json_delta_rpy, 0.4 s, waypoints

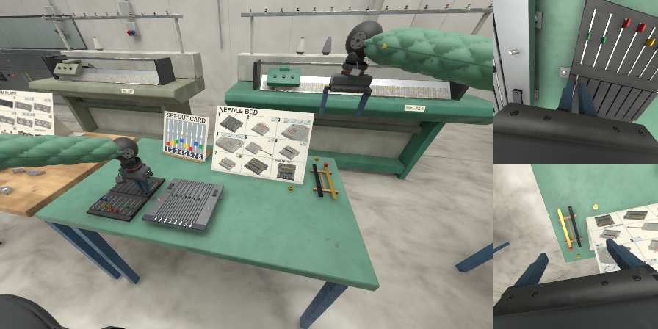R 803 -185 369, 0 0 -100, 0 100 0, 110. L 581 567 48, 0 0 -100, -1 100 0, 12. Base. Head 12 37. Camera 147 20 590, 78 16 -60, 20 -98 0

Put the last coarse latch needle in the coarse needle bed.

{"right": {"position": {"x": 0.1, "y": 0.8, "z": 0.0}, "rotation": {"roll": 0.0, "pitch": -0.1, "yaw": 0.0}}, "left": {"position": {"x": -0.2, "y": 0.6, "z": -13.3}, "rotation": {"roll": -0.1, "pitch": -0.1, "yaw": 0.0}}}
